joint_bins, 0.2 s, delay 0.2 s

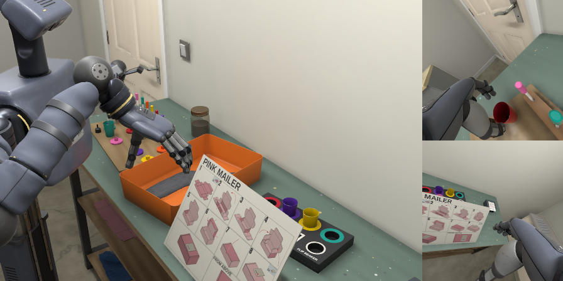R joints 89 54 -50 122 -99 100 -132, 459 -200 1321, 0 0 -100, 97 26 0, 96, tips 15 -12 123, 21 106 124, 4 106 125, -13 107 122, -28 104 102. L joints -45 44 98 46 18 -64 38, -173 872 989, 0 0 -100, 60 -80 0, 58, tips 15 -10 125, 24 -83 125, 6 -83 125, -10 -41 66, -21 -40 59. Torso joints 831. Base. Camera 796 -971 1783, -25 86 -44, 96 27 -2

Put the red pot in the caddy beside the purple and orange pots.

128 128 128 128 128 128 128 255 128 128 128 128 128 128 128 128 128 128 128 128 128 128 128 132 129 125 120 127 136 128 151 128 126 128 128 130 128 128 130 128 128 128 128 128 128 128 128 128 128 128
